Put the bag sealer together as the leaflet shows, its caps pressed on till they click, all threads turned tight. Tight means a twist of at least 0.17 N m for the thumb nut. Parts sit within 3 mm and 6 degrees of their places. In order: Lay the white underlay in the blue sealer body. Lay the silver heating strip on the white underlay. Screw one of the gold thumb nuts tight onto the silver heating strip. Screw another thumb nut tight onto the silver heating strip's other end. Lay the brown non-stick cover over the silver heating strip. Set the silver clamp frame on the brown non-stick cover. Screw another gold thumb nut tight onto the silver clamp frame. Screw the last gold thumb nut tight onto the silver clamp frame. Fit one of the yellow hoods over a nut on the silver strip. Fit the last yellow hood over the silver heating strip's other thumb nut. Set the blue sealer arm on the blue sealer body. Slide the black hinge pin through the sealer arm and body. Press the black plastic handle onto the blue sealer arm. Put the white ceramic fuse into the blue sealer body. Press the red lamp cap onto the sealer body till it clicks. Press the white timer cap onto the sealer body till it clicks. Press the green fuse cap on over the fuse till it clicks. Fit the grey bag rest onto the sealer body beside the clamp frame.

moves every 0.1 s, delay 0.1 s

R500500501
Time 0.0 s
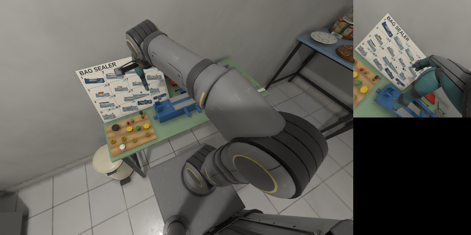C557 R468589348500600500457500590080t513490603i518589604m503590605e531546266 E475557

B500496502
B500487508
B501474517
B501461526
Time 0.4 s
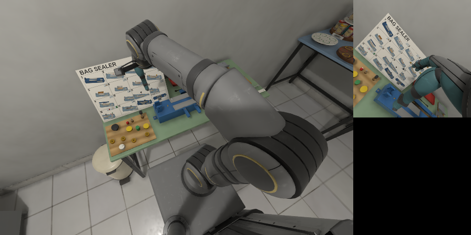C557 R468589349500600500457500590080t513490603i518589604m503590605e530546265 E475557

B502450533
B502441539
B503435544
B503431546
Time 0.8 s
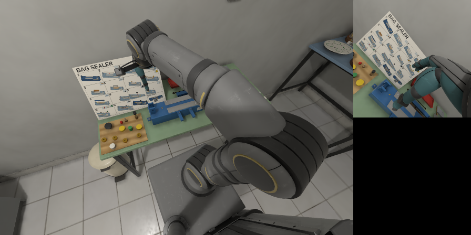C557 R468589349500600500457500591080t513490603i518589604m503590605e531546266 E475557

B503430546
B503432545
B503438542
B502446537
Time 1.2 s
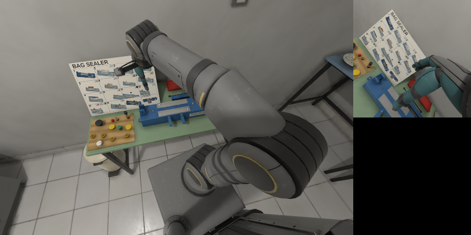C557 R468589348500600500457500590080t513490603i518589604m503590605e531546266 E475557

B501456529
B501467521
B501481513
hold
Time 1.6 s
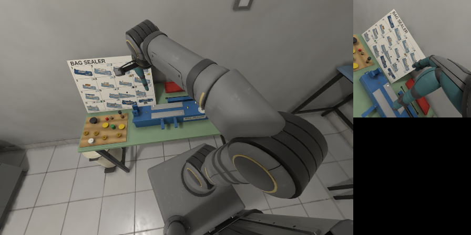C557 R467589348500600500457500590080t513490603i518589604m503590605e530546265 E475557

hold
hold
hold
hold
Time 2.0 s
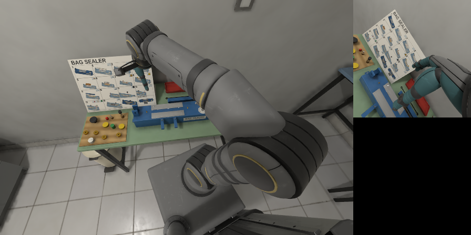C557 R468589348500600500457500590080t513490603i518589604m503590605e531546266 E475557

hold
hold
R500503501e500504500
R500510501e500510500
R500519501e500518500
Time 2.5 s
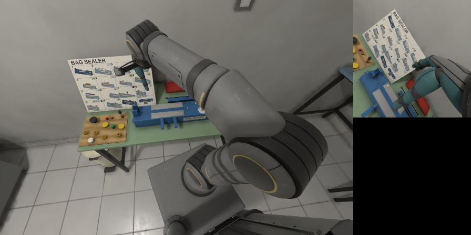C557 R468589348500600500457500590080t513490603i518589604m503590605e531546266 E475557

R500528501e500523500
R501531501e500526500
R501530501e500526500
R501527501e500526500
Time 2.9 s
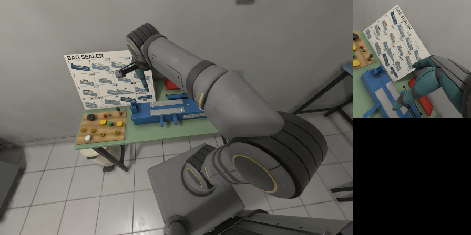C557 R468590348500600500457500590080t513490603i518589604m503590605e531546266 E475557

R500526501e500526500
R500525501e500526500
R500525501e500526500
R500525501e500526500
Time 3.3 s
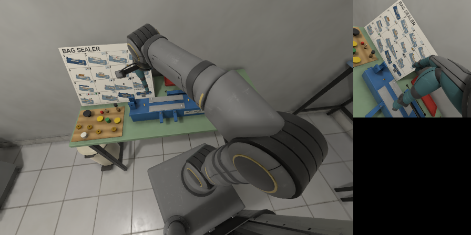C557 R468590349500600500457500590080t513490603i518589604m503590605e531546266 E475557

R500522501e500526500
R500516501e500522500
hold
hold
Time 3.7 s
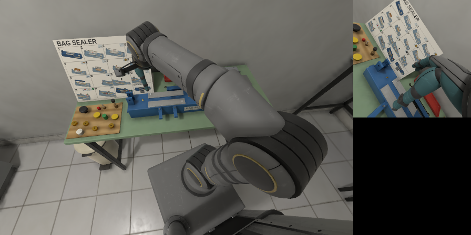C557 R468589349500600500457500590080t513490603i518589604m503590605e531546266 E475557

hold
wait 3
Ri499500500m500496500
Ri498500500m500476497
Ri496500500m501455480
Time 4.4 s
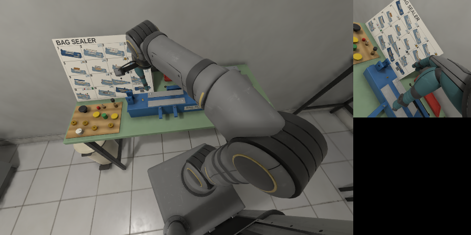C557 R468589349500600500457500590080t513490603i517589604m503587605e531546266 E475557

Ri496500500m501455466
Rm501472462
hold
hold
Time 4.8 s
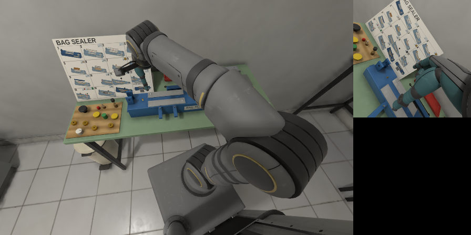C557 R468589349500600500457500590061t513490603i513588604m505538569e531546266 E475557

Rm500499496
hold
Rm500500499e496501496
Re491501492
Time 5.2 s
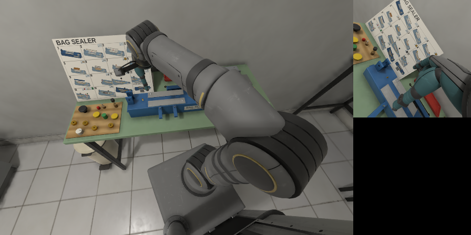C557 R468589348500600500457500590060t513489603i513588604m505537562e531546265 E475557

R501499501e487501489
Re485501488
Re484501489
Re483502489
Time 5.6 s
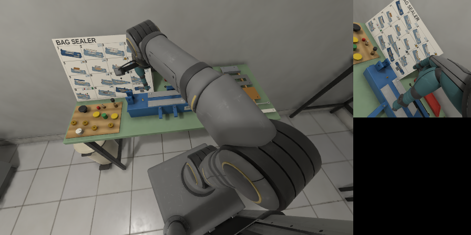C557 R468588349500600500457500590060t513489603i513588604m505537562e526547262 E475557

Re483502489
Rt500501501i500498501e482503489
R508502501t500507501i500493500
R518505501500501500500t500510499i500488494
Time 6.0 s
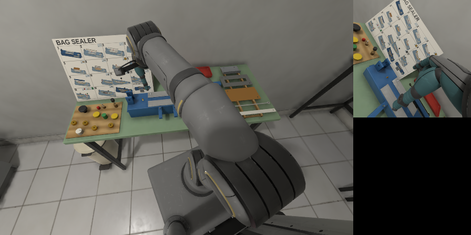C557 R468589349500600500457500591057t513491604i513585605m505537562e520547258 E475557

R534509502500503500500t500512494i500487489
R549513503500504500500i500489487
R559515504500505500500i500491491
R563517504499504500500t497499492i500497496
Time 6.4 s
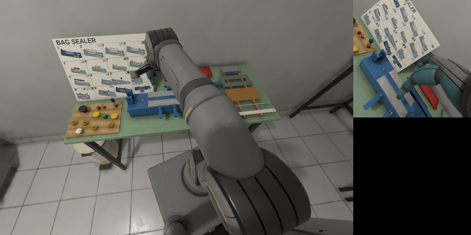C557 R483593349500600501461499592031t514508605i513568592m505537562e522549253 E475557

R563517504499505500500i500497499e503505487
R564517503499505499500t499500488i500498500
R564516503500505499500t499507492
R564516504500505499500t500504499i501496499
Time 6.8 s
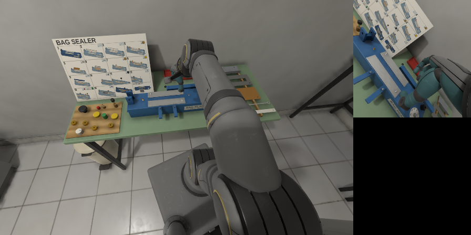C557 R505598350499600500466500594029t513509593i513565591m505537562e524551249 E475557

R564517504500505499500t500498499i500499500
R564517504500505499500t500501498
R564517504500505499500t500503497
R563517504500505499500
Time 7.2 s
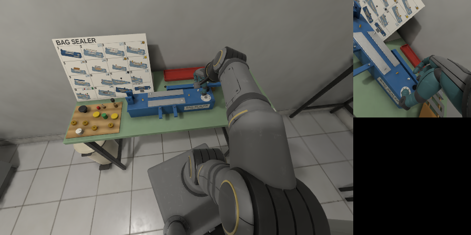C557 R530605352499600500472499596025t513512591i513564591m505537562e526550250 E475557

R563517504499505499500t500504499i500499500
R564516504499505499500t500509498i501491497m500500499
R564516504500505499500t501500500i500501500m501500500
R564517504500505499500t501499501
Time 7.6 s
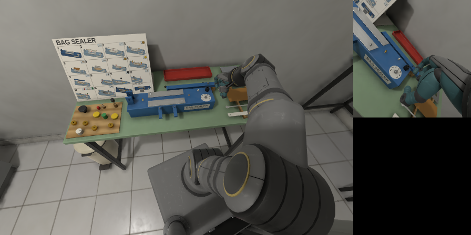C557 R552611353499600500478500597019t513517590i514561590m505537562e528548257 E475557

R563517504500505499500t500497501m500500501
R564516504500505499500
R563516504500505499500
R561516504500505499500
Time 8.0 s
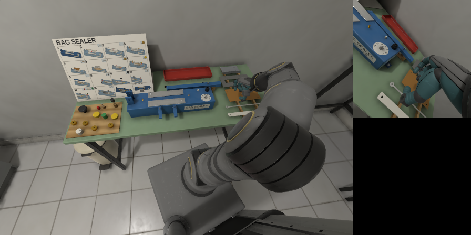C557 R574617353499600500483500599023t513515591i513565591m505537563e530545272 E475557

R551513504500504499500
R538510503500503499500
R522506502
R510503501
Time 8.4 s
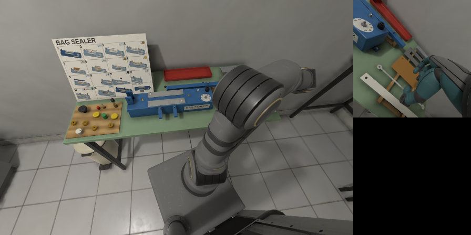C557 R586620354500600500486500599023t513515591i513565591m505537563e529547292 E475557

hold
hold
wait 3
R499499501
hold
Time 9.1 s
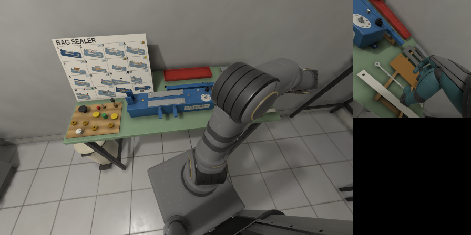C557 R587620354500600500487500599023t513515591i513565591m505537563e529547293 E475557

hold
hold
R503506500
R506515499
R512528498
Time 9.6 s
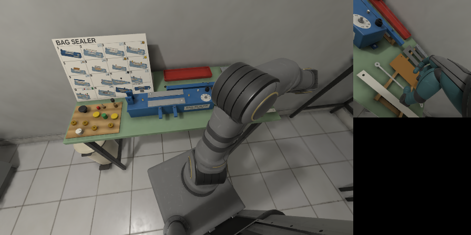C557 R587621354500600500487500599023t513515591i513565591m505537563e529548294 E475557

R516537497
R518543496
R518543496
R514535496
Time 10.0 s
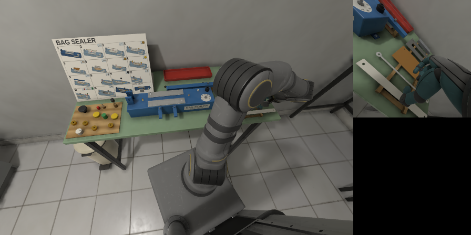C557 R593635353500600500486500599023t513515591i513565591m505537563e534553305 E475557

R510525498
R505513499
hold
hold
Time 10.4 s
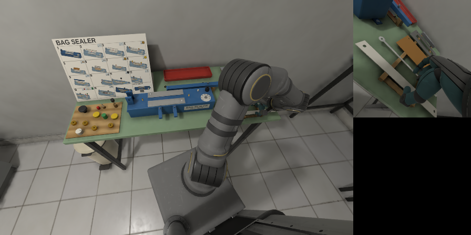C557 R596642352500600500487500599023t513515591i513565591m505537563e537556309 E475557

hold
R500509500t500502500i500497500
R500517500500501500500t501505500i501495500
R500518500
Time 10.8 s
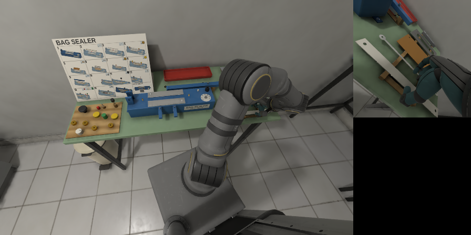C557 R596644352500600500487500599020t513516591i514562591m505537563e538557311 E475557

R500511500i501495500
Ri500495500
Rt500502500i500495500
R499500501t500502500i500495500
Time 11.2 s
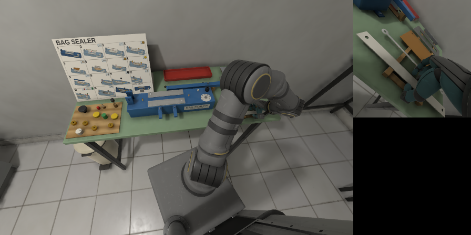C557 R596647352500600500487500599014t514520591i514556591m505537563e539558312 E475557

Rt500503500i500495500
Rt500503500i500495500
Rt501503500i501495500
Rt500499500i500499500
Rt500501499i500498499m500500498
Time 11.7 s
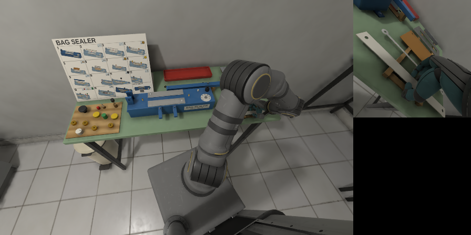C557 R596647352500600500487500599009t514522591i515552592m505537563e539558312 E475557

Rm500500497
Rt500504499i500497499
R500499500m500500497
Rm500500497
R500499500
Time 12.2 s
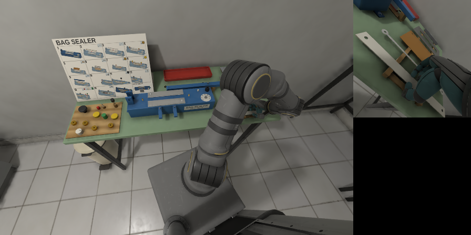C557 R596647352500600500487500599007t514524590i515551592m505537559e539557311 E475557

R499497501m500500498
R498490501
R494480501
R480471503
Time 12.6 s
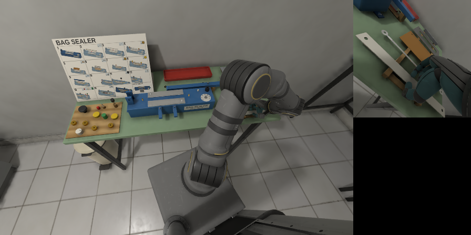C557 R595644352500600500487500599007t514524591i515551592m505537557e537556310 E475557

R465465504
R452464506500500499500
R447465506
R443470507
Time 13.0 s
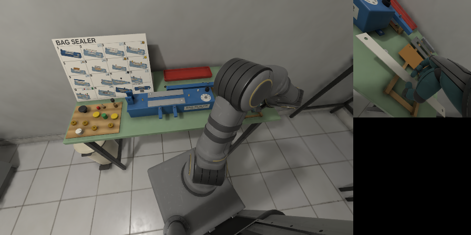C557 R581632354501600500488500599007t514524591i515551592m505537556e529547292 E475557

R441475507
R439479508
R439481508
R438483508
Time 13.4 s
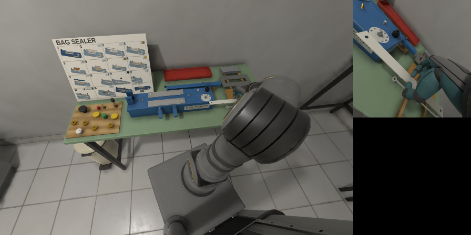C557 R560624356501600500488500599007t514524591i515551592m505537556e530546269 E475557

R438486507
R436490507
R436493508
R436496508500500500500
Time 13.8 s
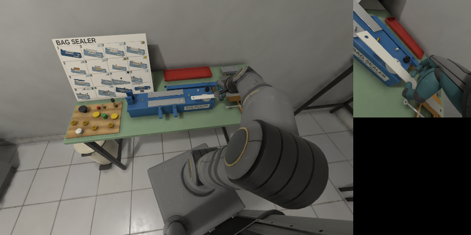C557 R541620358502600500488500599007t514524591i515551592m505537556e527547261 E475557

R436498508
R435499508
R435500508
R435502508
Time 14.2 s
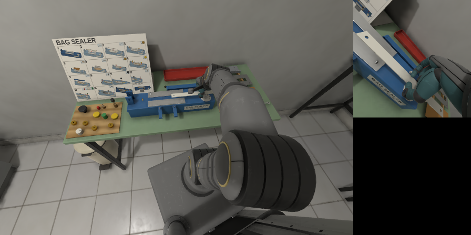C557 R519620361503600500488500599007t514524591i515551592m505537556e523547262 E475557

R436504508
R439511507500501500500
R443517507
R455518506
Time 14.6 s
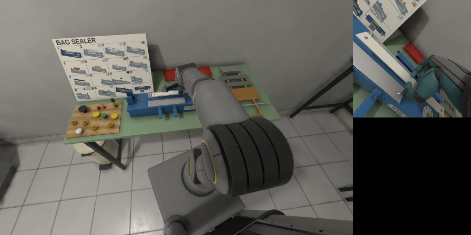C557 R497622363503600500488500599007t514524591i515551592m505537556e518546268 E475557

R467514504
R483508502
hold
hold
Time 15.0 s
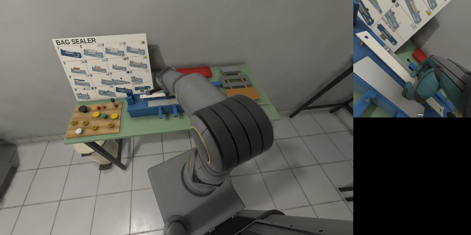C557 R486627364503600500489500599007t514524591i515551592m505537556e517545273 E475557

R500500501
hold
Rt500501499
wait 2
R501500501
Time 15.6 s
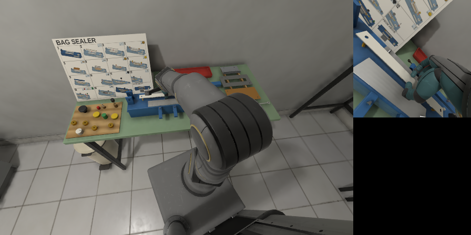C557 R486627364503600500489500599007t514524591i515551592m505537556e517545273 E475557

R502500501
hold
R501500500
hold
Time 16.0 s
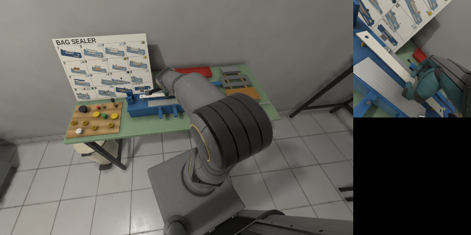C557 R487627364503600500489500599007t514524591i515551592m505537556e517545273 E475557

Ri500497498
hold
R500503501
R500508501
R499511501500499499500
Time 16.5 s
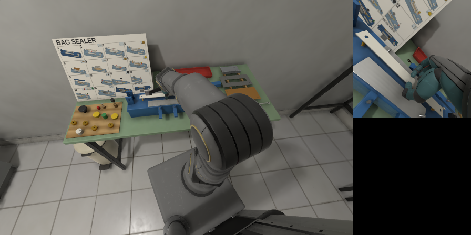C557 R487627364503600500489500599007t514524591i515551591m505537556e517545274 E475557

R500510501
R500507501
R500506500
R500505500
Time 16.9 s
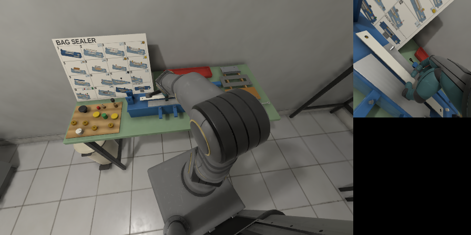C557 R487630364504600500488500599007t514524591i515551591m505537556e517545276 E475557

hold
hold
R500500501
hold
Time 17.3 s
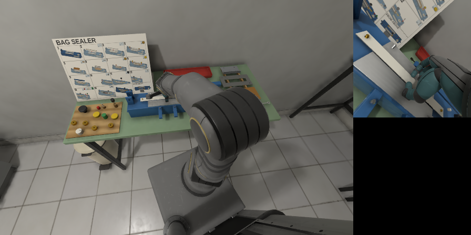C557 R486631364504600500488500599007t514524591i515551591m505537556e517545276 E475557

hold
Ri500498499
Rt501500500i500499500
Rt500499500i500501500
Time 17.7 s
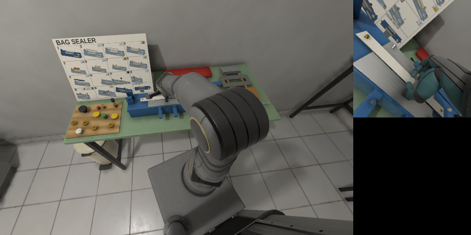C557 R486632364504600500488500599007t514524591i515551591m505537556e517545276 E475557

Rt500498500i500502500
Rt500497500i500503500
Rt499496500i499506500m500500501
Rt499495500i499508500m500500503
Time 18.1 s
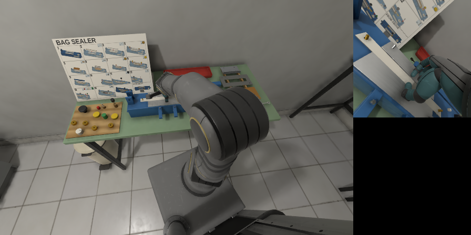C557 R486631364504600500488500599012t514521591i515554592m505537557e517545276 E475557

Rt499497500m500500504
Rm500500504
Rm500500503
hold
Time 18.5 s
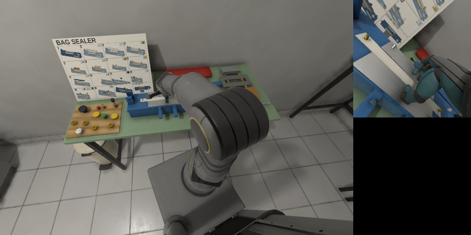C557 R486631364504600500488500599018t513518591i514561592m505537562e517545276 E475557

Rm500500501
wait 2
R501491501t501504500i500497500
R504481501t500503499i500497499m500500499
R518471501501501501500t500502500i500498500m500500501
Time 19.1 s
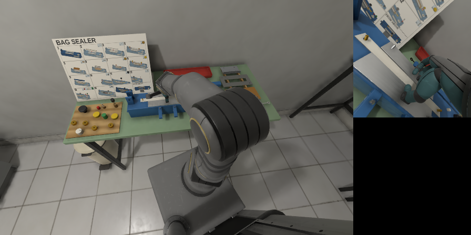C557 R487629364504600500488500599015t514520591i514559591m505537562e517545274 E475557

R535469500t500499500i500499500
R551475500501502501500t500501500i500498500m500500499
R559484500i500499500m500500499
R563493501501502500500i500497499
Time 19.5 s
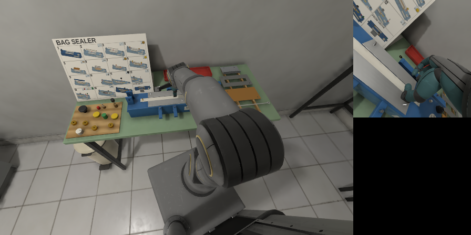C557 R501620364502600502490499599013t514521590i514557591m505537561e520546266 E475557

R564497501i500499500m500500501
R565499501501502500500t500501500i500499500
R565499501t500502500i500498500m500500498
R565500501501502500500t501501500i500500501m500500501
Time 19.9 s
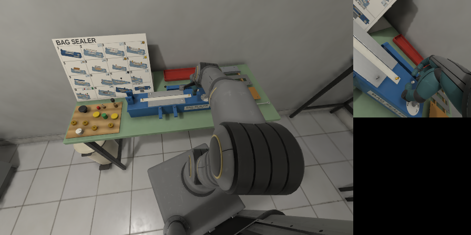C557 R526619364501600503492497600010t514523590i514555591m505537561e524546264 E475557

R564502501501502500500m500500501
R564506501i500501500
R564511500501502500500
R563516501
